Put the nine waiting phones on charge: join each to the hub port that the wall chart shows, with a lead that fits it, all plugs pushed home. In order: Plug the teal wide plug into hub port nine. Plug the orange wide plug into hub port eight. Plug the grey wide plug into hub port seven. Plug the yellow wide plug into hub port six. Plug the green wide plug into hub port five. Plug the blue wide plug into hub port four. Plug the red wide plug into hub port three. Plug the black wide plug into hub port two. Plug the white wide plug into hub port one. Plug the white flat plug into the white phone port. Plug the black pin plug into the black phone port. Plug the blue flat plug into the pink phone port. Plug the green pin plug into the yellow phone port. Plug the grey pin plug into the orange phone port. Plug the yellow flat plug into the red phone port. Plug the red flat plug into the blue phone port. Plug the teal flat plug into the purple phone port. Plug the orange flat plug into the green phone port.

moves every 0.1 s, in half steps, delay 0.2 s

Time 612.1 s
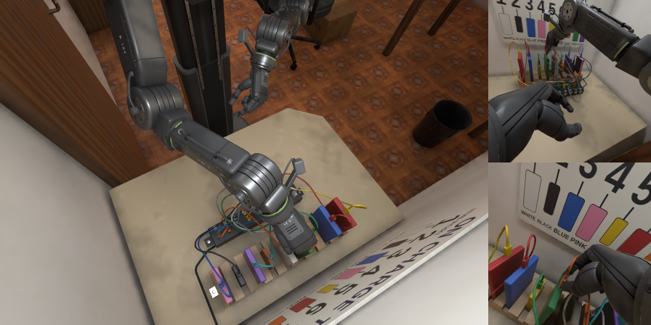C564 R529640274530595507548492412000t510530605i515549606m506538552r491536547l481535542e450614341 L493637356429566477460490591013t513478604i513443605m505463562r492466555l482468550e541636453

R500504500500482500500t504513496i500487495
R500504500500478500500t504512496
R500504500500476500500
R501504502500478500500i501488496m500500501l500500501
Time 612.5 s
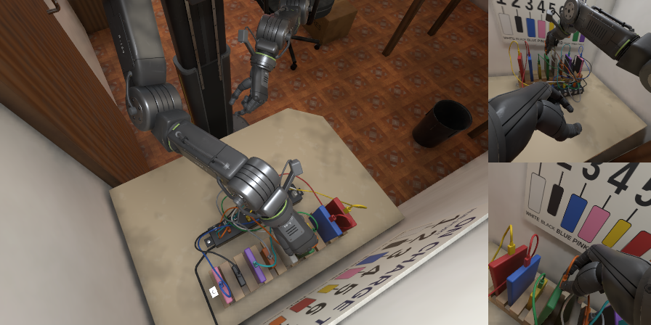C564 R529639274529595510554492416001t510530605i514549606m506538552r491536547l481535542e450614340 L493637356429566477460490591013t513478604i513443605m505463562r492466555l482468550e541636453

R501504502500484500500i502488496
hold
hold
Rt502512497
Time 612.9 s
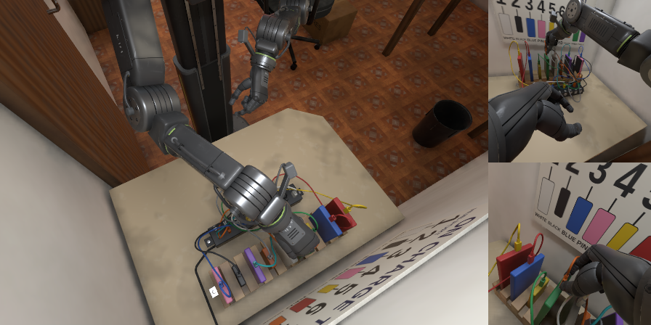C564 R530640274528595513563492423001t511530605i513549606m506538553r491536547l481535543e449612338 L493637356429566477460490591013t513478604i513443605m505463562r492466555l482468550e541636453

hold
hold
R501504502501490502500r500500501l501499500
R501504502500480500500
